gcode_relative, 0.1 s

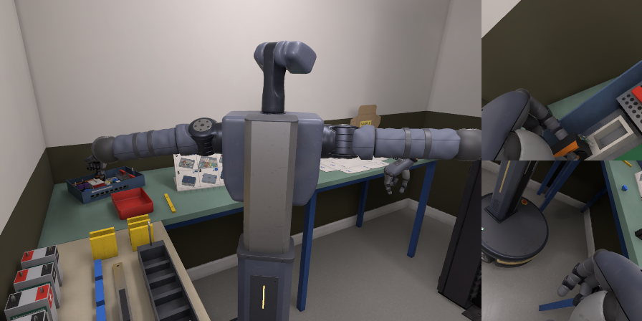R 287 -507 90, 3 -12 -99, -15 98 -13, 18, tips 15 24 124, 15 70 125, 7 44 73, -10 40 66, -21 39 60. L 347 832 58, 7 12 -99, -57 -81 -13, 7, tips 15 -32 124, 15 -62 125, 7 -45 62, -10 -43 56, -22 -42 51. Base. Camera -823 -13 547, 94 12 -31, 13 -99 1

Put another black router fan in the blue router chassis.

T1 G91 G1 X0.0 Y0.0 Z0.0 A0.0 B0.0 C0.0 S18.3
T2 G91 G1 X-0.1 Y0.1 Z-3.8 A0.0 B0.0 C0.0 S0.0
